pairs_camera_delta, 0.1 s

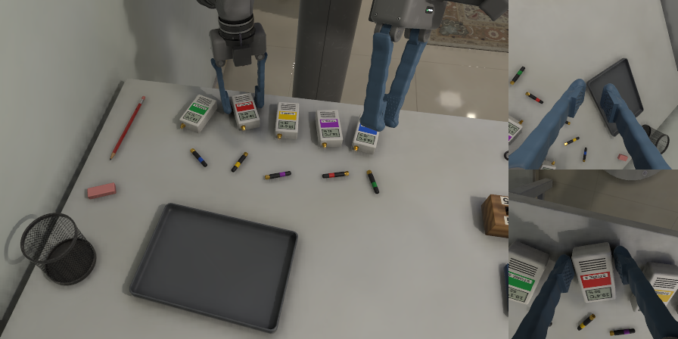R -24 -142 901, 5 68 73, 98 -19 11, 52. L 169 -71 577, -14 90 41, -71 19 -68, 20. Camera 680, -1 -57 -82

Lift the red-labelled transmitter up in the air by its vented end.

R: position x=+0 y=+0 z=+0 rotation rx=+0.1 ry=+0.0 rz=-0.1 grip=-20 | L: position x=+0 y=+0 z=+0
